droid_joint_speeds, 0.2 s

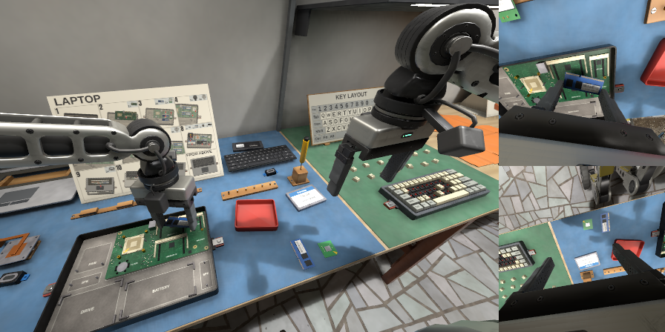R joints 99 78 -73 132 -70 108 -123, 290 -291 195, 0 0 -100, 0 100 0, 110. L joints 104 22 -113 98 -72 74 47, 404 63 56, -12 1 -99, -38 -92 4, 67. Torso joints 300. Base. Head -17 39. Camera 122 -25 423, 74 -23 -63, -29 -96 0

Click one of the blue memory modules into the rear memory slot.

[0.00, 0.01, 0.00, 0.00, 0.00, 0.00, -0.01, 0.00, 0.02, 0.10, -0.09, -0.16, 0.10, 0.01, 0.80, 0.49, 0.000, 0.000, 0.000, 0.00, 0.00, 0.00]
